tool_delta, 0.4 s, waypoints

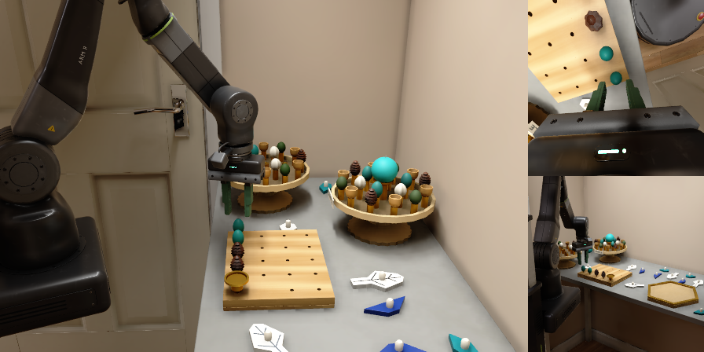R -60 467 936, 0 100 0, -97 0 23, 34. Base. Camera 559, 0 39 92, 100 1 0

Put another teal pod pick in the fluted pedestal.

R500500541 B500500500
